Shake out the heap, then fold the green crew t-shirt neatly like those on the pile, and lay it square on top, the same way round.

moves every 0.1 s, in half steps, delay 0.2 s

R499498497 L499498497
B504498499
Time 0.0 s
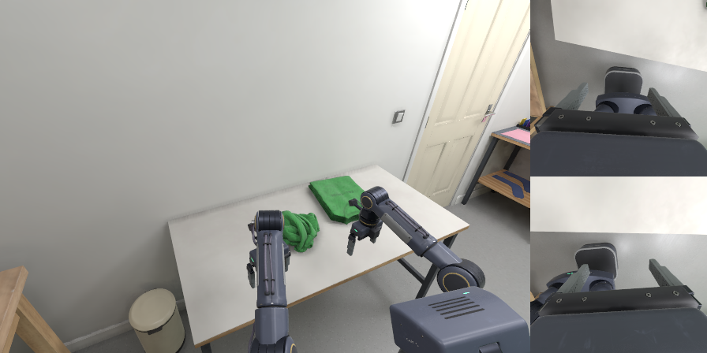C533 R587698429500600500586500551110e629659365 L500687387500600500586500551110e502661316

B513493495
B526485490
R502502504 L502502504 B539478486
B548473483
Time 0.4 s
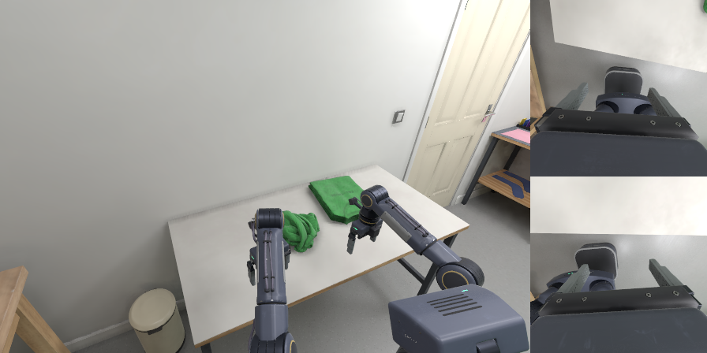C533 R588698432500600500586500550110e629659368 L500686391500600500586500550110e502661319

B552470481
B553469480
B548472482
B542476484
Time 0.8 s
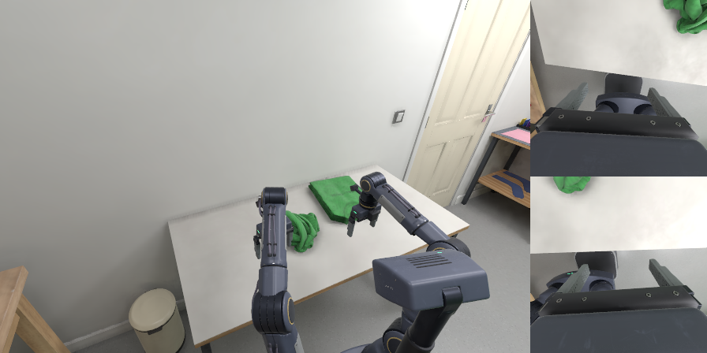C533 R594698455500600500589500546110e632659386 L505687419500600500589500546110e503661344

B533482488
B520489493
hold
hold
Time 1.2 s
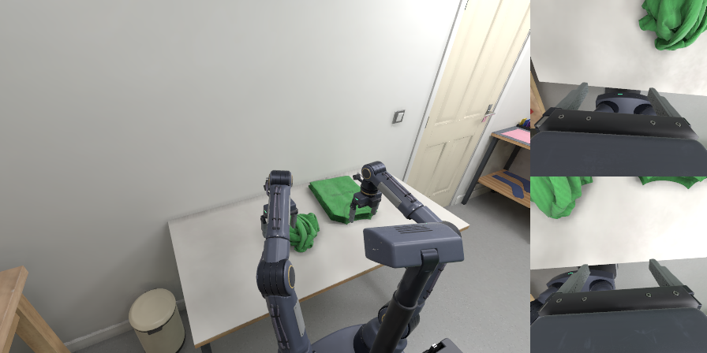C533 R600698473500600500591500542110e635659404 L510687440500600500591500542110e504661367

hold
hold
hold
hold
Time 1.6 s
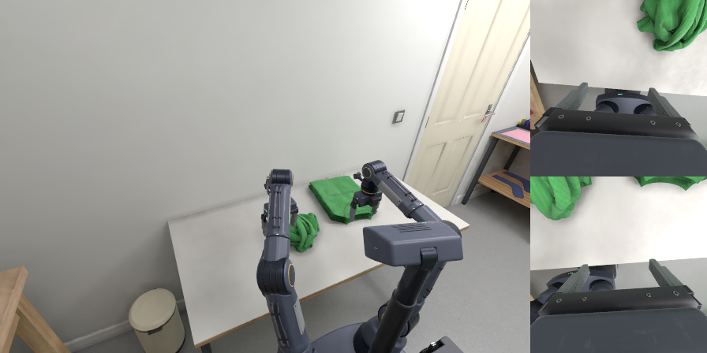C533 R601698473500600500591500542110e636659406 L510687440500600500591500542110e505660369

hold
L499500509500508500497
L498502522500516500491e514506527
L497508538500526500500e520510540
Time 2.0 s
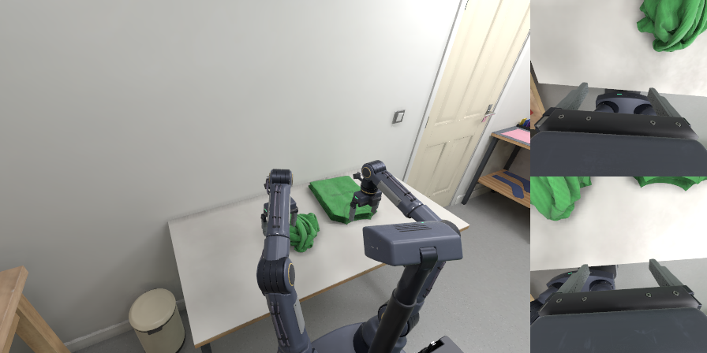C533 R601698473500600500591500542110e636659406 L510687441500600500591500541110e505661370

L496514547500532500485e524514548
L496522552500536500500e518520551
L497528550502536501494e508524547
L496534547502538501500e501524543
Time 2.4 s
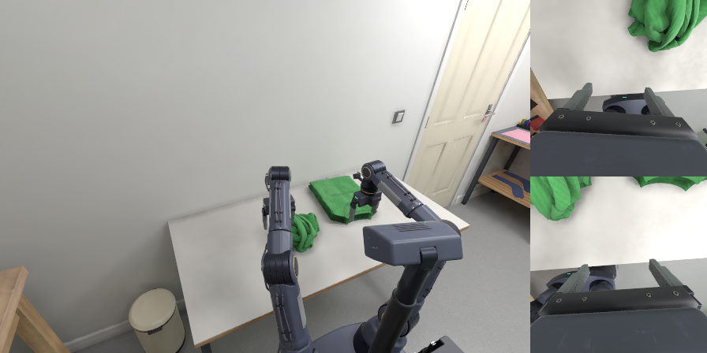C533 R601698473500600500591500542110e636659406 L509689450500600499597500523095e508663377

L498538546500536500494
L499544544500536500500
L501550543501536498494
L502552539503536499500
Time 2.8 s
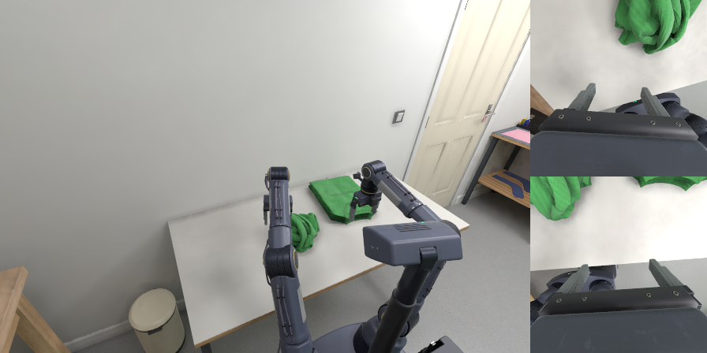C533 R601698473500600500591500542110e636659406 L509697460500600499600500496083e509668387

L502556539502538501494
L503558537500538500500
L504562535500536500500
L506576536502534501500
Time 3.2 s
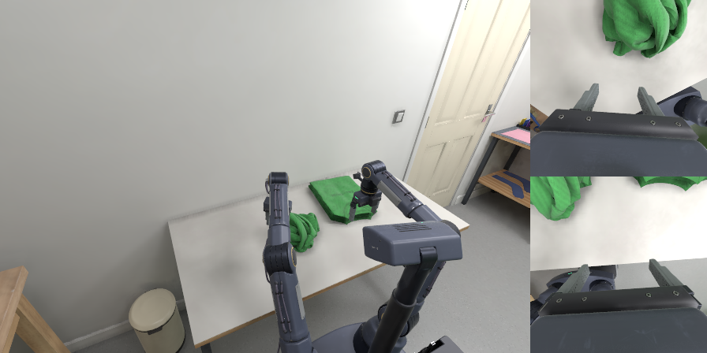C533 R601698473500600500591500542110e636659406 L509708469500600500595500470071e508672393

L509590534502532501496
L507600530501528498500
L506600525501526498500
L506578518500520500500
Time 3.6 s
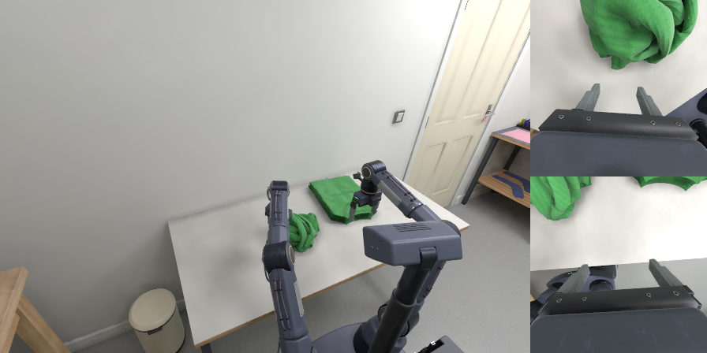C533 R601698473500600500591500542110e636659406 L510725477500600500585500447067e508676398

L505556510502514501500
L502530504
L500510500500502500503
hold
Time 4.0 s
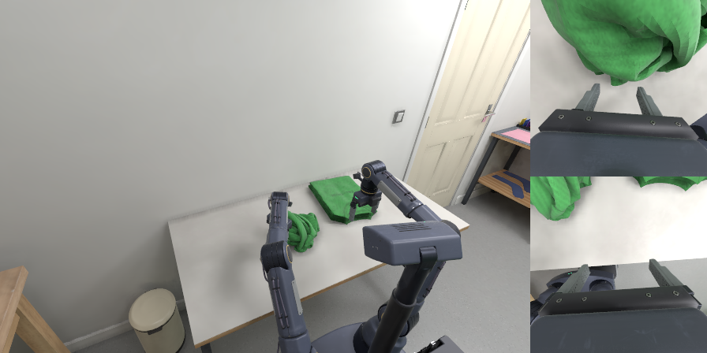C533 R601698473500600500591500542110e636659406 L512741480500600500577500437067e506680402

hold
hold
L499496497503500499496
hold
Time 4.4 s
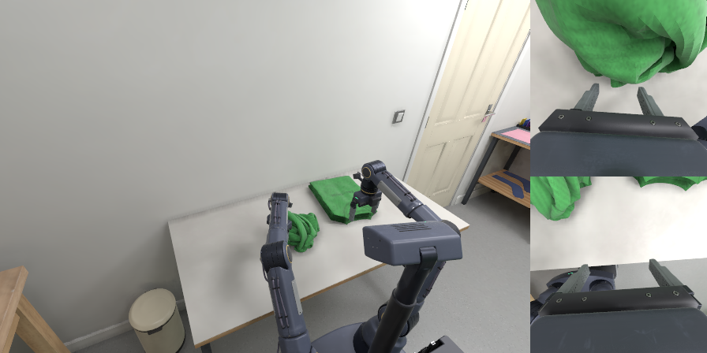C533 R601698473500600500591500542110e636659406 L512741480500600499577500437070e506681402

L499498497500500500500
L499500497500500500506
L499500497500500500500
L499498497
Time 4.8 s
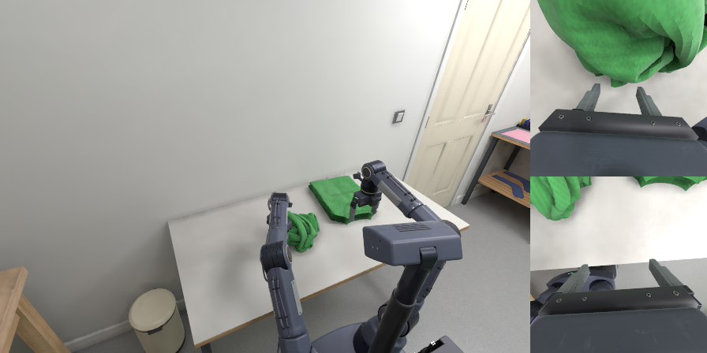C533 R601698473500600500591500542110e636659406 L511741480500600500577500437066e506680402

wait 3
L499498497
hold
hold
L501514498500500500497
L501532498500500500494
L501542498
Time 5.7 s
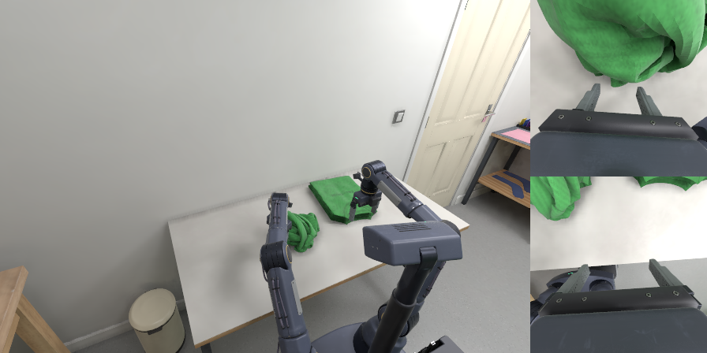C533 R601698473500600500591500542110e636659406 L511741480500600500577500437066e506680402

L501540498500500500496
L501540498
L503538499
L501524498
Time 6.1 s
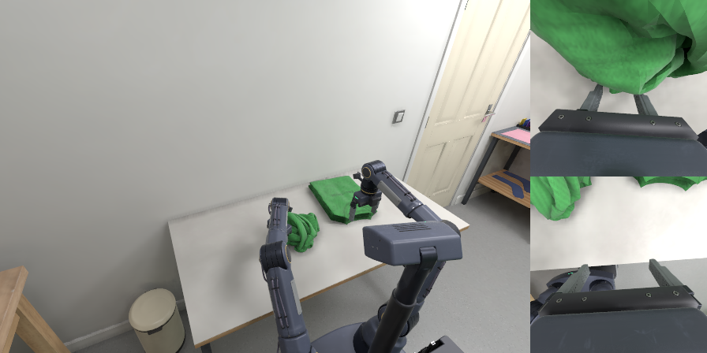C533 R601698473500600500591500542110e636659406 L512749480500600500577500436057e505681403

hold
hold
hold
L499504497500500500489
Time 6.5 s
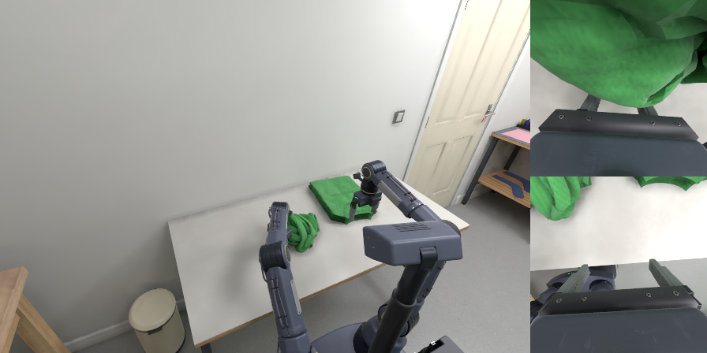C533 R601698473500600500591500542110e636659406 L512754481500600500577500437057e505682403

hold
hold
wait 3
L498504499500500500490
L498504499500500500490
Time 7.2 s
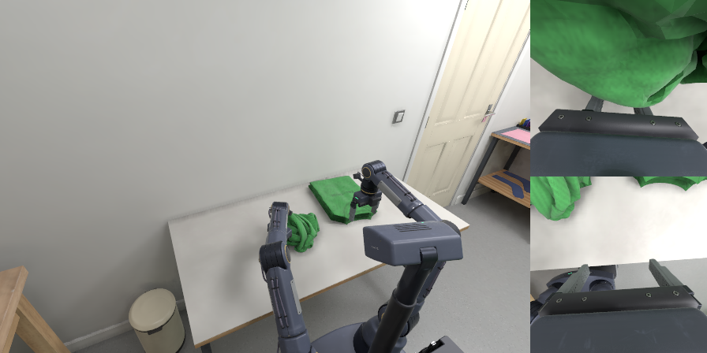C533 R601698473500600500591500542110e636659406 L512754481500600500577500437046e505682403

L500504500500500500497
hold
hold
L499504497500500500496
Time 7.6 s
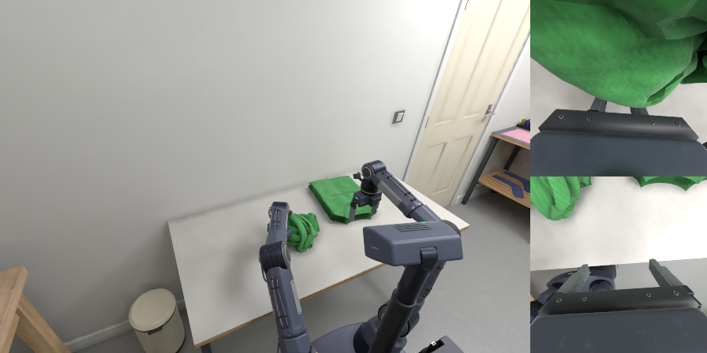C533 R601698473500600500591500542110e636659406 L512754481500600500577500437035e505682404

hold
L499504497500500500503
L501504498500500500492
hold
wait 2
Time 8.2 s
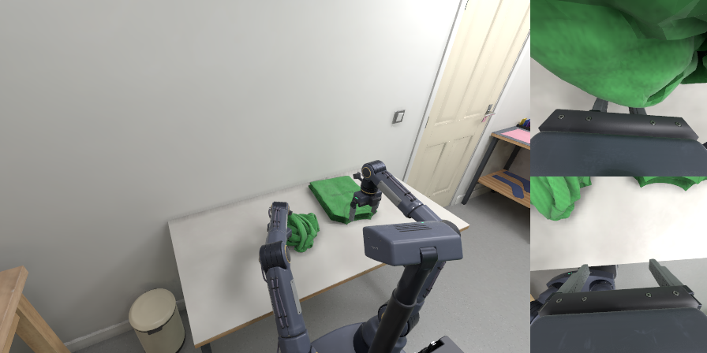C533 R601698473500600500591500542110e636659406 L512754481500600500577500437031e505682404

L499504497
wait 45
L499504497500500500490
L499504497500500500490
L499504497500500500490
hold
hold
L498504499500500500497
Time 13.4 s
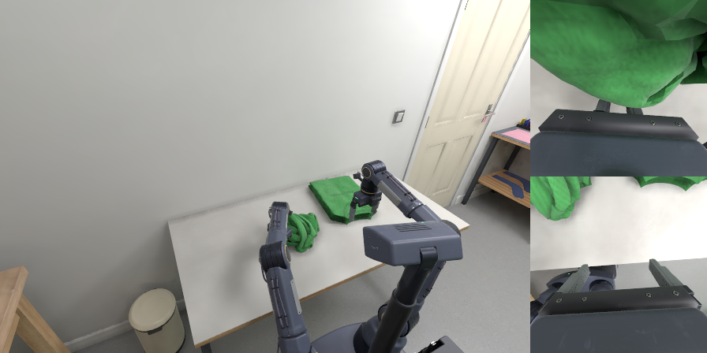C533 R601698473500600500591500542110e636659406 L512754481500600500577500437023e505682404

hold
hold
L499504497500500500495
L499504497500500500495
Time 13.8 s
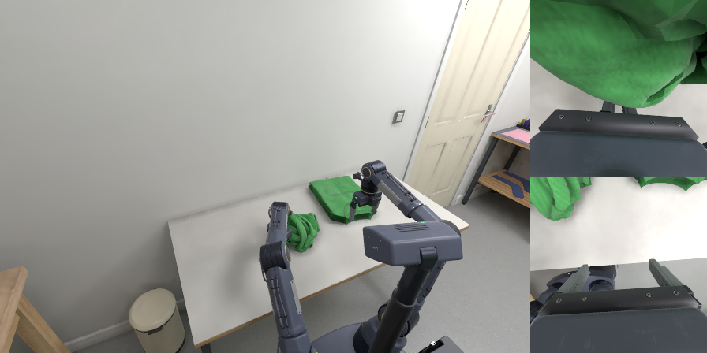C533 R601698473500600500591500542110e636659406 L512754481500600500577500437010e505682404

hold
hold
hold
L499504497500500500490
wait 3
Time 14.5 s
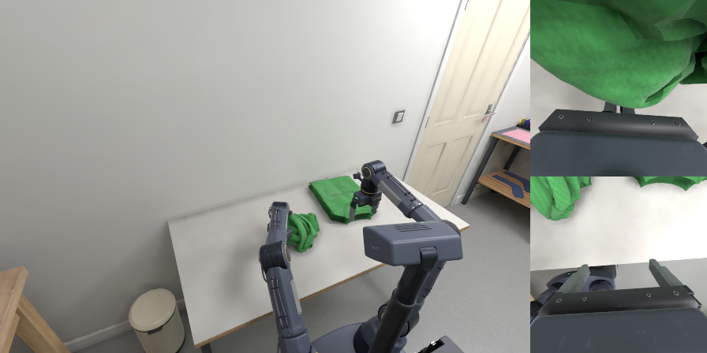C533 R601698473500600500591500542110e636659406 L512754481500600500577500437006e505682404

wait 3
R499496497 L499502497
R499490497e499492502 L499496497e499494502
R498482499e499482502 L499486497e499484502
R499472497e499472502 L500472500e501474503
R499466497e499464502 L501464498e501466503
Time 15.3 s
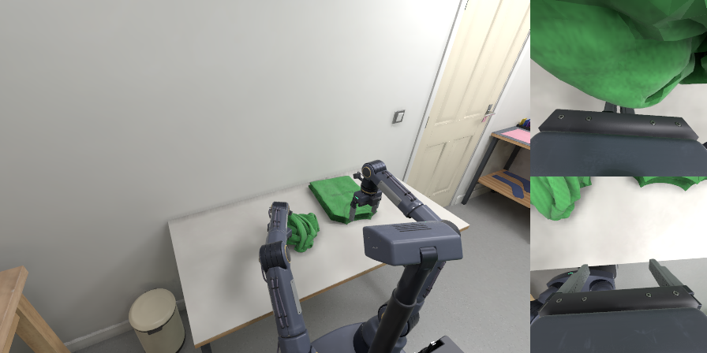C533 R601698473500600500591500542110e636659406 L512753481500600500577500437005e505682404

R499458497e499458502 L501456498e499460502
R499448497e498454503 L499446497e500456500
R499444497e495456504 L498444499e500456500
R499446497e496456502 L499446497e502456501
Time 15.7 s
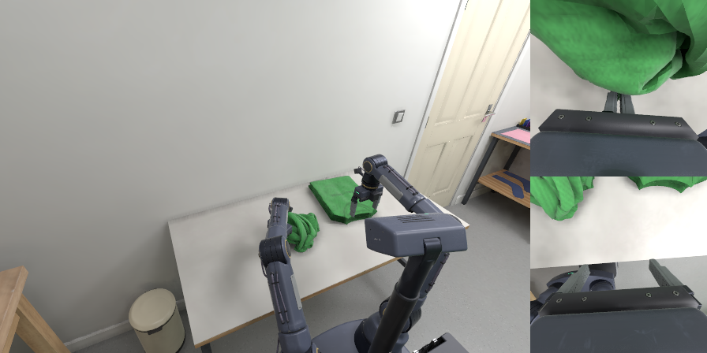C533 R601690473500600500591500542110e636651406 L512746481500600500577500437005e505675404

R499454497e498456503 L501452498e502458501
R499458497e499458502 L501456498e501460503
R499454497e499456502 L499454497e499458502
R499454497e499456502 L499456497e499458502
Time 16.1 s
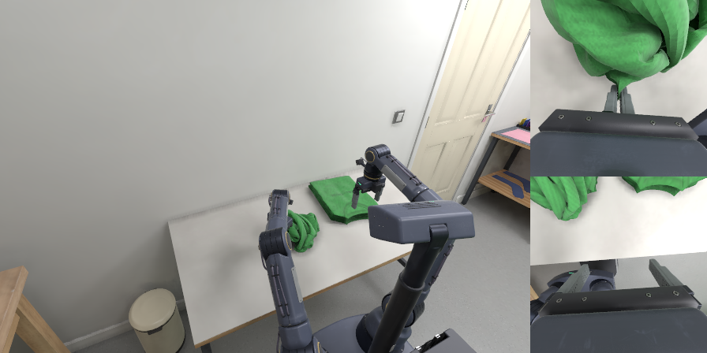C533 R601680473500600500591500542110e635642406 L512736481500600500577500437005e505665403

R499456497e499456502 L499456497e499458502
R499456497e499458502 L499456497e501460503
R499458497e499458502 L499456497e501460503
R499458497e499458502 L498456499e501460503
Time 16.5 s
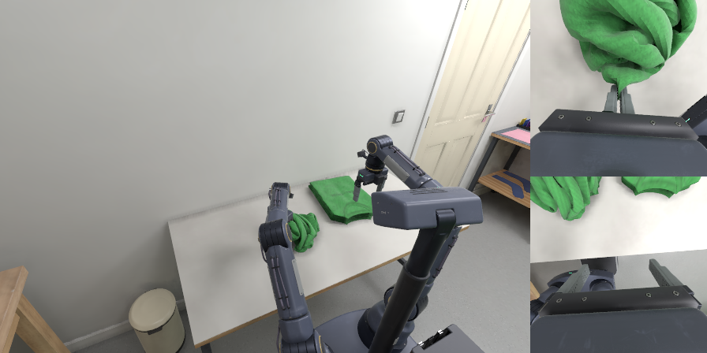C533 R601671473500600500591500542110e635633406 L512727481500600500577500437005e505656403

R501454498e499456502 L500454500e501458503
R500456496e499456502 L499456497e499458502
R500454496e499456502 L500454496e499458502
R499458497e499458502 L499458497e499460502
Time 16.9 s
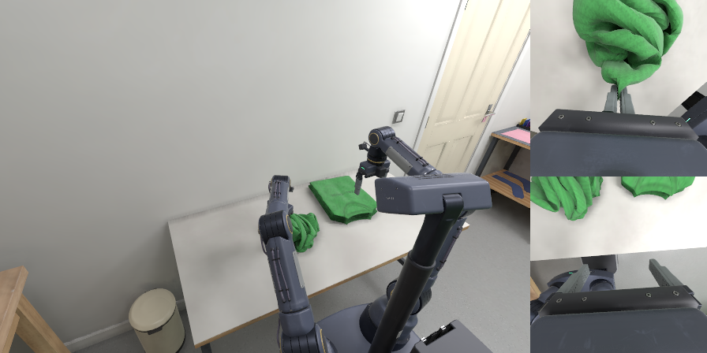C533 R601662473500600500591500542110e635624406 L512718481500600500577500437005e505647403

R499456497e498458503 L499456497e501460503
R499458497e499456502 L499458497e501460503
R499456497e499458502 L499456497e501460503
R499456497e498458503 L499458497e501460503
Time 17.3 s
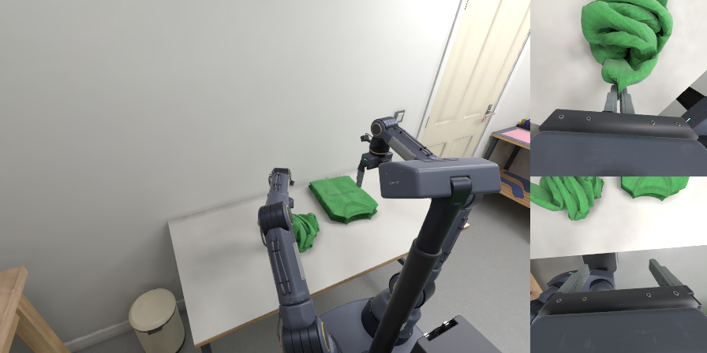C533 R601653473500600500591500542110e635615406 L512709481500600500577500437005e505638403

R499454497e498458503 L501454498e501460503
R499456497e499456502 L501456498e499458502
R499456497e499456502 L499456497e499458502
R499456497e497456501 L499456497e499458502
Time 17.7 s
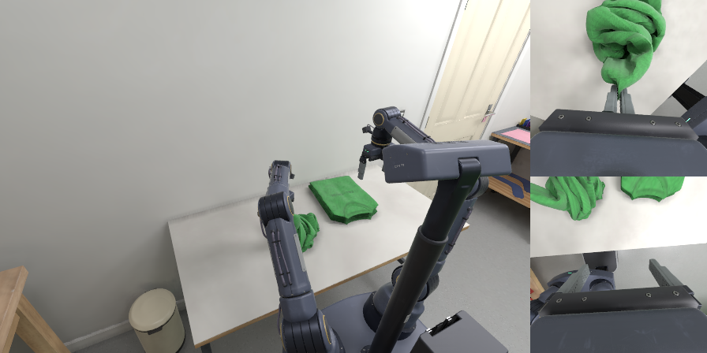C533 R601644473500600500591500542110e635607406 L512700481500600500577500437005e505629403

R499454497e497456501 L499454497e501458503
R500458496e499458502 L499458497e501460503
R499462497e500458500 L499462497e499460502
R499470497e500460500 L499470497e498464503
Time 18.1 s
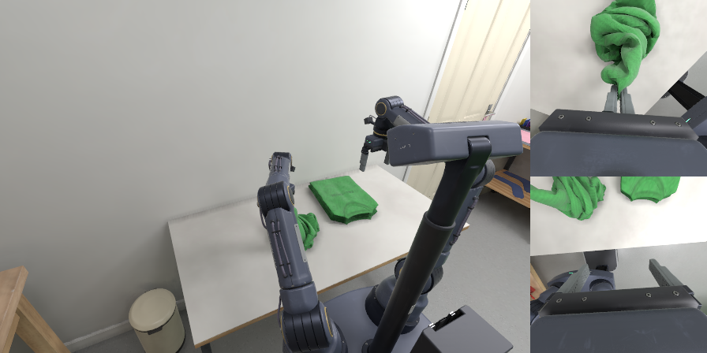C533 R601635473500600500591500542110e635597406 L512691481500600500577500437005e505620403

R499478497e500472500 L499478497e498474503
R499486497 Le501488503
L499494497
hold
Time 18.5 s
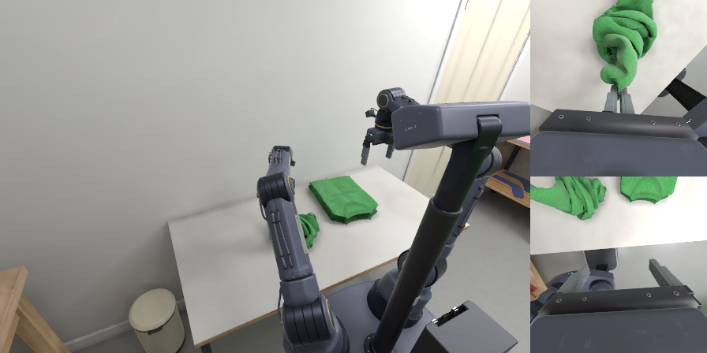C533 R601629473500600500591500542110e636589406 L512685481500600500577500437005e505612404

hold
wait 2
L500496496501500498500
L501482494506500494500
L502464489512498491500
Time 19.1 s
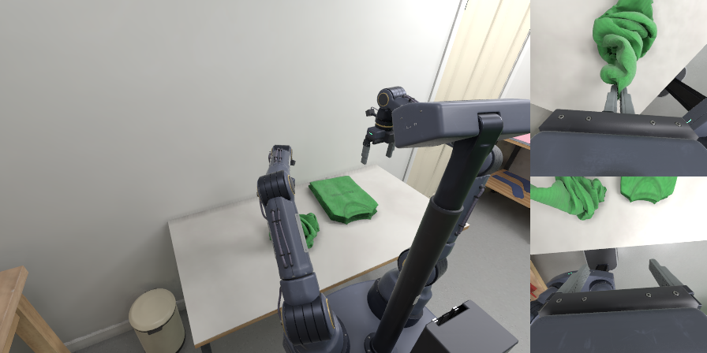C533 R601628473500600500591500542110e636589406 L512684481500600500577500437005e505612404

R499498494 L503440483520494487500
L507426478528494482500
L507414478530494479500
L508412476530494479500
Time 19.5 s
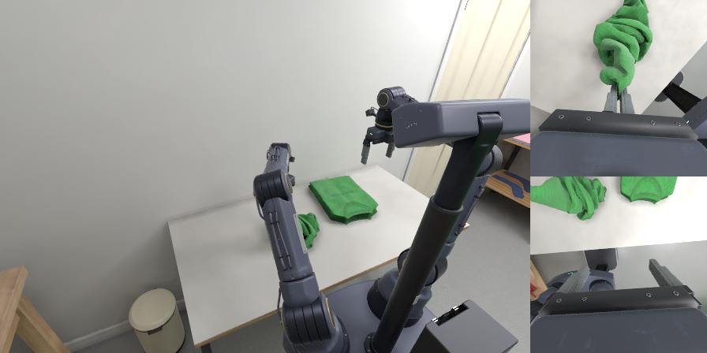C533 R601628473500600500591500542110e636589406 L513678479506600508579501438005e502607397

L508410479529492480500
L509410478529492480500
L511408479529494480500
L511404479530494479500
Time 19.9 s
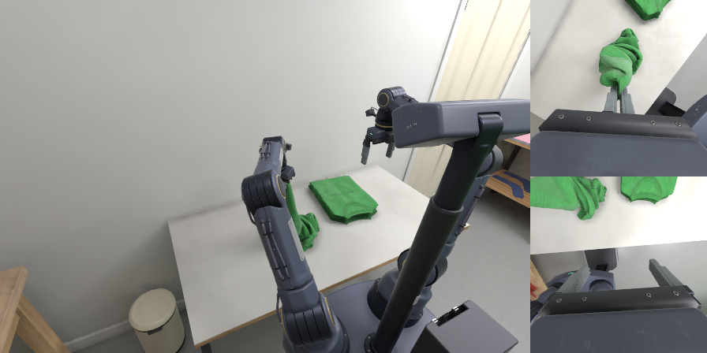C533 R600628473500600500591500542110e636589406 L514660475519594530582502442005e496597380

L511404479530494479500
L512402477530494479500
L514402478530494479500
L515398479532494480500
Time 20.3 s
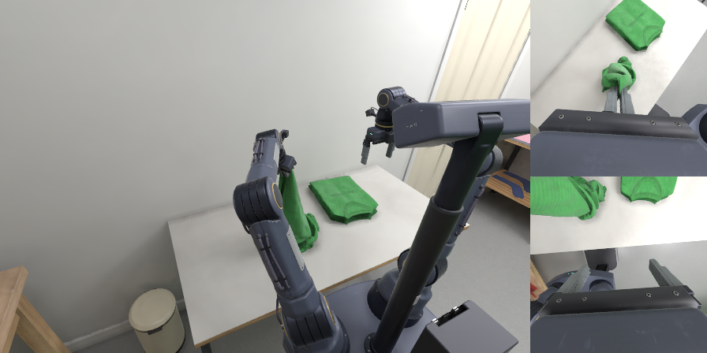C533 R601628473500600500591500542110e636589406 L517641471530582550585502447005e494592364

L515398479530494481500
L516396477530494481500
L518392476532494482500
L519392474534496483500
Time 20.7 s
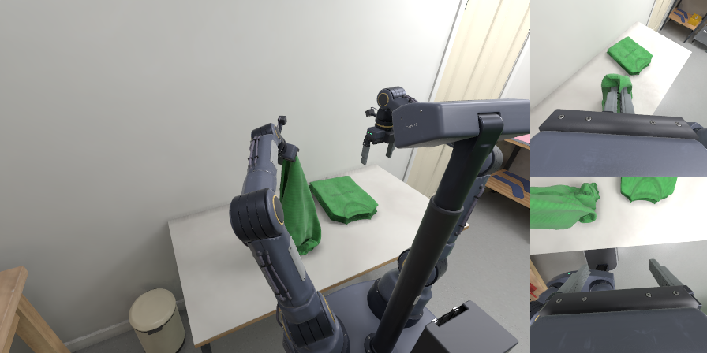C533 R600628473500600500591500542110e636589406 L520621467537564567587501451005e494590350

L520390472534496483500
L517388473531494484500
L518388476531494484500
L518386476532496482500
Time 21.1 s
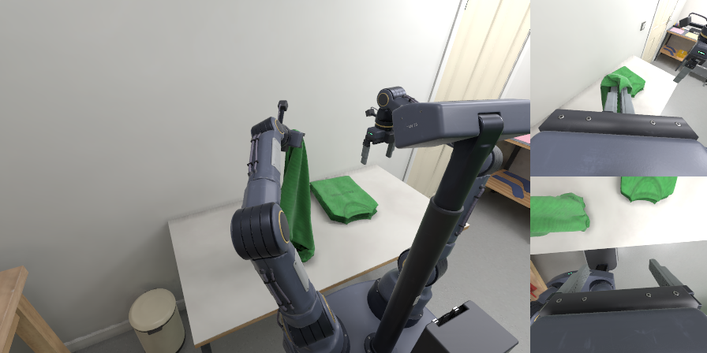C533 R600628473500600500591500542110e636589406 L523599462541542581589501454005e496589338

L515388476532496482500
L512386477531494484500
L510388480528494489500
L509386482525494490500
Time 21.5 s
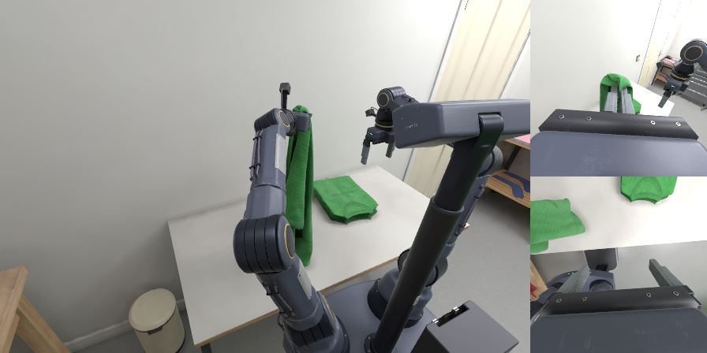C533 R600628473500600500591500542110e636589406 L527576458542519589590500457005e498589331

L508388484522494490500
L508390484520492491500
L507390485520492491500
L506392487521492492500
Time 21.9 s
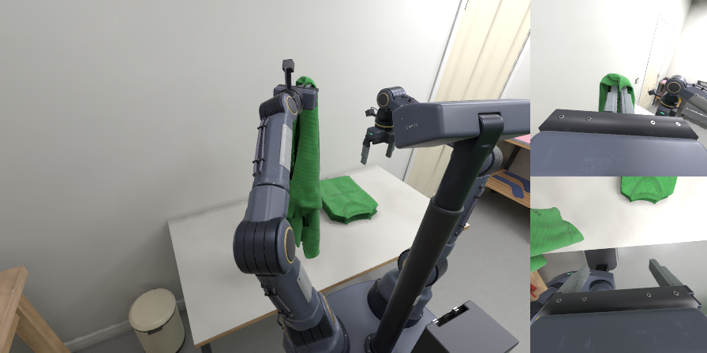C533 R600628473500600500591500542110e635589406 L528553454539499592592500461005e498589331

L504410490518494494500
L504434490512496496500
L501464494507498497500
hold
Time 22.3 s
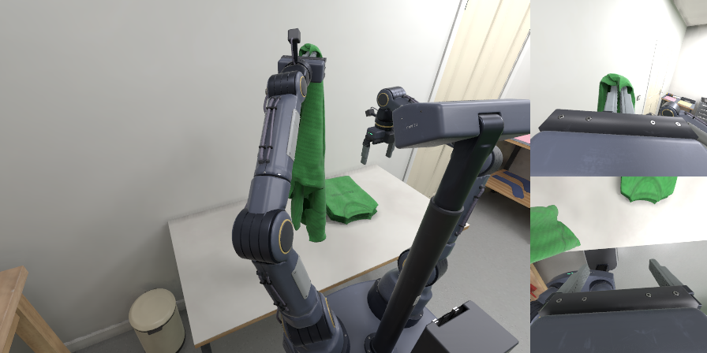C533 R600628473500600500591500542110e635589406 L529531452534486593594500466005e497589338

hold
hold
hold
hold
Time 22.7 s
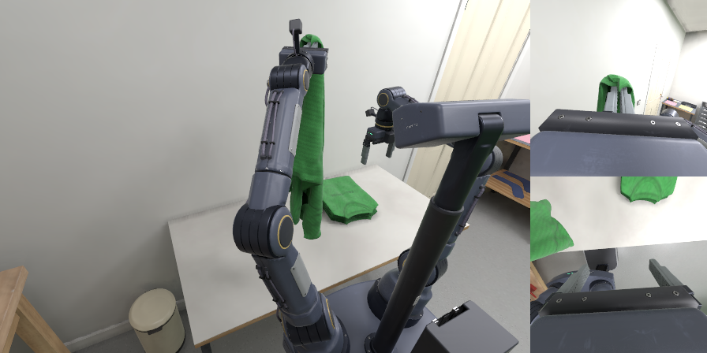C533 R600628473500600500591500542110e636589406 L530527452533483593594500467005e497589340

L499498494
hold
L500500496
L502500497
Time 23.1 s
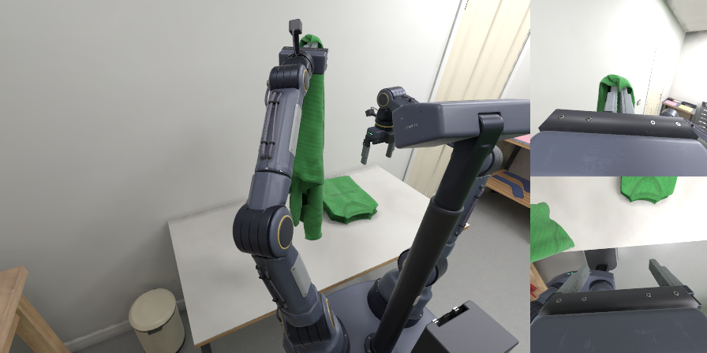C533 R600628473500600500591500542110e636589406 L529527452533483593594500467005e497589340

hold
hold
hold
hold
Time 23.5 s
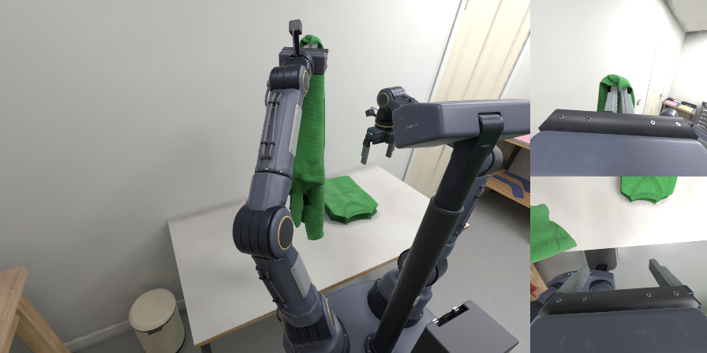C533 R600628473500600500591500542110e636589406 L530527452533483593594500467005e497589340

hold
hold
hold
hold
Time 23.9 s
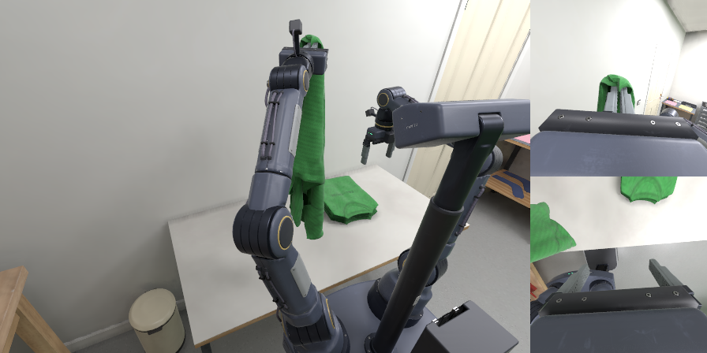C533 R600628473500600500591500542110e636589406 L530527452533483593594500467005e497589340

hold
hold
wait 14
R496504495504496505500 L498504496500498500500
R494510491508492510497 L495512497500496500500
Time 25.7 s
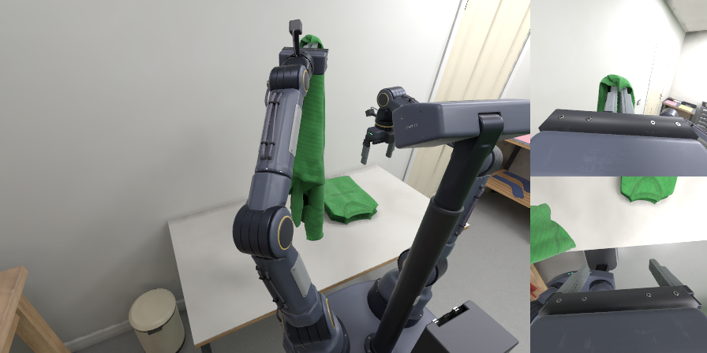C533 R600628473500600500591500542110e636589406 L530527452533483593594500467005e497589340

R490514486512486515500 L492520497497496501500
R486518484515482521495 L488526500494494501500
R483520485517480525505 L487530502494494501500
R483520485518482523500 L488528500494494501500
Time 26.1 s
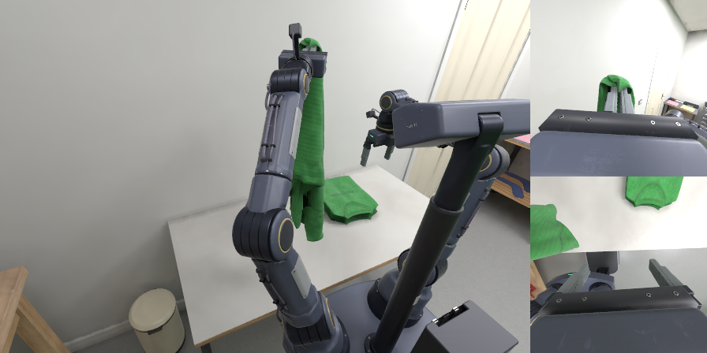C533 R599630472494600504588503547110e639589402 L529530452531484594595500468005e497589338

R483520485518482523500 L488530500494494501500
R483520482518480523497 L488530500494494501500
R483520482518480523500 L488530500494494501500
R483520482518480523505 L488530500494492501500
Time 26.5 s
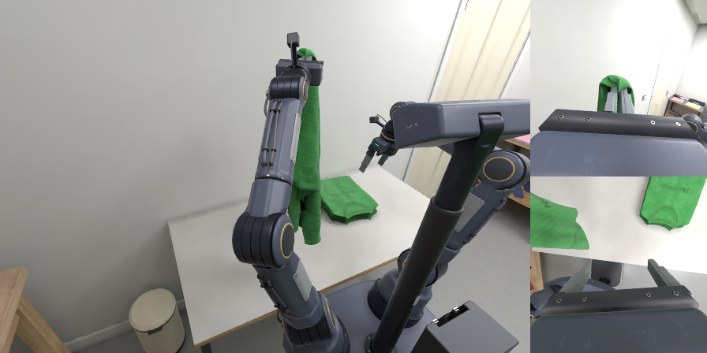C533 R595635469476596515580511559105e646590392 L526536453527488595596500472005e497589334

R483520482517482525500 L487530502494492501500
R484518481517482525500 L488530500494494501500
R484518481518480523500 L486530500493494500500
R484518481518480523496 L486530500493494500500
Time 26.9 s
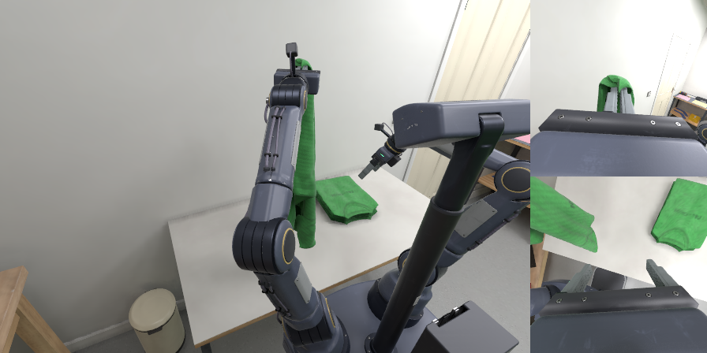C533 R592639466458588522568515572100e652592383 L523543453523492597597500477005e498589332

R483518482518480523500 L487530502494494501500
R483518482518482523500 L488530500494494501500
R484518481518480523500 L488530500494494501500
R485516479517480522497 L488528500494494501500
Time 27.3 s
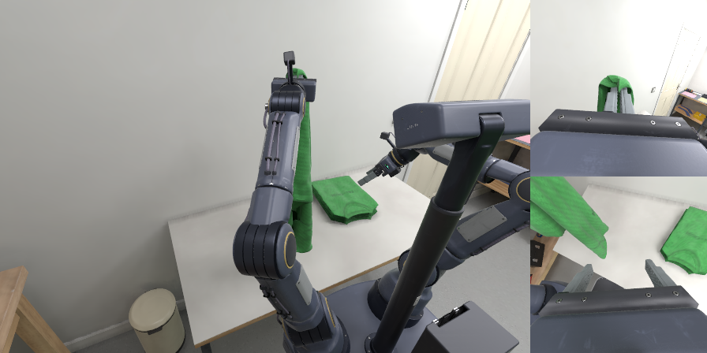C533 R588643463440576526555515582096e657596377 L521549454519497598598499481005e498589329

R485516479517480522507 L487530502494494501500
R484518481518480523500 L486530500494492501500
R484518481518482523500 L486532500494492501500
R485516479518482523496 L487530502494494501500
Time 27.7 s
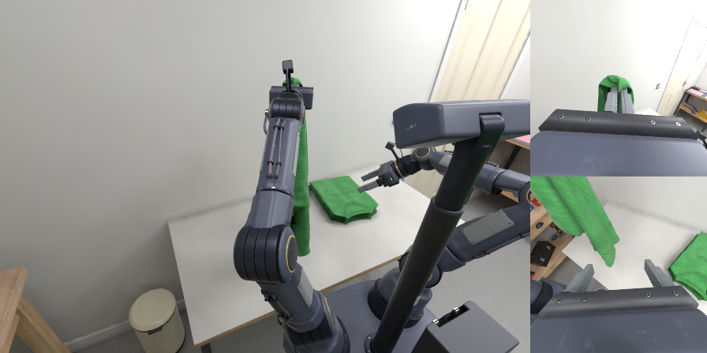C533 R585647459425562525540512591093e663600375 L518556455515501599599499485005e498590327

R486516477518480523500 L487530502494494501500
R485516479517480522495 L487528502494494501500
R489514484514484518505 L490524501494494501500
R492510486510488514500 L491518499
